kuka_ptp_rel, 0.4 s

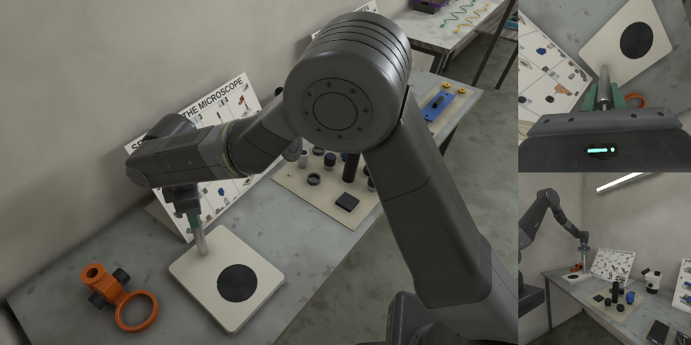R joints 4 46 73 0 62 144, 621 -108 951, 0 0 -100, -52 85 0, 24. Torso joints 472. Base. Camera 312 274 1564, 25 -65 -72, -94 -33 -3

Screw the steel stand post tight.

PTP_REL {A1 0.02, A2 0.03, A3 -0.02, A4 0.04, A5 0.01, A6 19.65}
GRIP(0.0)
